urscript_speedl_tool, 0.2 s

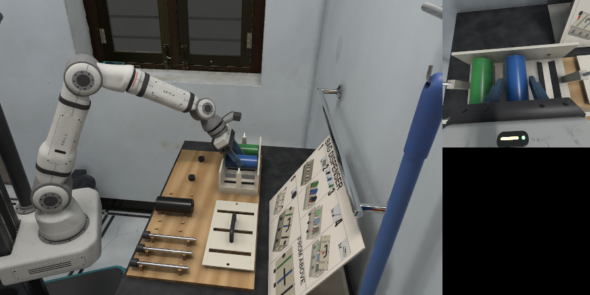R 66 648 1006, 58 81 -8, -12 -1 -99, 55. Base. Camera 1551, 0 51 86, 100 0 0

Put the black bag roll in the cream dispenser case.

speedl(in_tool([0.066, 0.013, -0.173, 0.00, 0.00, 0.00]), a=5)
rq_move(128)
set_base([0.000, 0.000, 0.00])
